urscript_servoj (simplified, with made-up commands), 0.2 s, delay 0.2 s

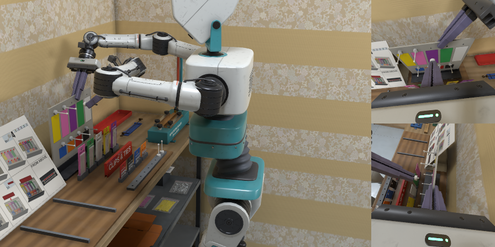R joints 101 23 -102 42 -43 77 -69, 643 -105 1080, 6 61 -79, 100 -9 0, 6. L joints 97 7 -94 100 45 -86 94, 561 -60 1069, 78 -7 -63, -7 -100 2, 3. Torso joints 392. Base. Camera -162 1564 1623, 19 -92 -34, -98 -21 1
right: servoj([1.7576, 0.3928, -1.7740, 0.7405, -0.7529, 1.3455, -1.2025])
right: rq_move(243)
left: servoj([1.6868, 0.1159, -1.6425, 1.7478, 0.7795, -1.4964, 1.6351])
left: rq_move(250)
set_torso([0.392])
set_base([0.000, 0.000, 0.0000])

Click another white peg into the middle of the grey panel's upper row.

right: servoj([1.7409, 0.3863, -1.7787, 0.7318, -0.7579, 1.3429, -1.2131])
right: rq_move(255)
left: servoj([1.6817, 0.1036, -1.6724, 1.6152, 0.7458, -1.3869, 1.5548])
left: rq_move(255)
set_base([0.000, 0.000, 0.0002])
